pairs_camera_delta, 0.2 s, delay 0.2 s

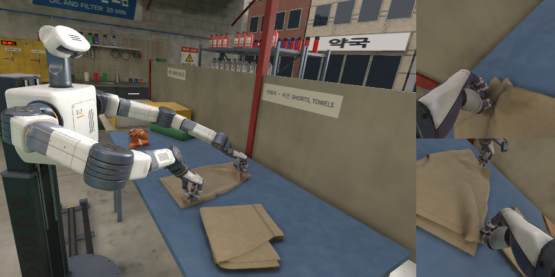R -73 240 997, -8 95 30, 86 -9 51, 0, tips 14 38 125, 21 51 126, 2 49 126, -13 47 122, -27 49 110. L 182 181 1327, 9 93 35, -95 18 -25, 10, tips 15 -34 125, 21 -59 126, 4 -59 125, -13 -60 122, -28 -62 109. Base. Camera 580, 8 -95 -30

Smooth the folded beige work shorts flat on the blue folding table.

R: position x=-8 y=+9 z=+1 rotation rx=-0.2 ry=+1.1 rz=+0.4 grip=+1 thumb thumb_x=+6 thumb_y=+41 thumb_z=-22 index index_x=-4 index_y=-24 index_z=-12 middle middle_x=+2 middle_y=-12 middle_z=-7 ring ring_x=+0 ring_y=+0 ring_z=+0 little little_x=+0 little_y=+0 little_z=+0 | L: position x=+0 y=+4 z=+1 rotation rx=+0.1 ry=+0.0 rz=+0.1 grip=+3 thumb thumb_x=+1 thumb_y=+3 thumb_z=+1 middle middle_x=+0 middle_y=-1 middle_z=-1 ring ring_x=+0 ring_y=+0 ring_z=+0 little little_x=+0 little_y=+0 little_z=+0 | base forward=+0 left=+0 turn_left=+0.0
